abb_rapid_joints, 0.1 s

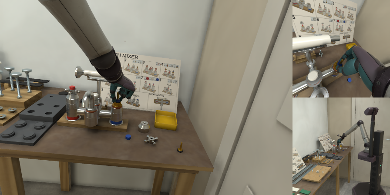R joints 12 28 12 100 -44 14 72, 642 -10 128, 18 25 -95, 87 -50 4, 6, tips 17 32 124, 15 62 125, 6 45 63, -10 42 57, -22 42 51. Torso joints 604. Base. Camera 35 -284 407, 90 23 -36, 29 -95 12
MoveAbsJ [12.0,27.9,12.3,100.1,-43.7,13.7,71.5], vmax, fine, tool0;
g_MoveTo 6.3;
Set_thumb [16.9,32.0,124.4];
Set_index [15.4,61.8,125.0];
Set_middle [6.5,44.9,63.3];
Set_ring [-9.9,42.4,56.5];
Set_little [-21.7,41.7,51.3];
Set_torso [604.0];
Set_base [0.0,0.0,0.0];

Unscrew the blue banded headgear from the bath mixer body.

MoveAbsJ [38.2,35.9,40.9,96.8,-33.4,15.4,34.8], vmax, fine, tool0;
g_MoveTo 0.0;
Set_thumb [14.9,47.4,119.6];
Set_index [17.4,48.4,121.1];
Set_middle [6.4,44.9,63.3];
Set_ring [-10.2,42.4,56.3];
Set_little [-21.0,41.2,52.1];
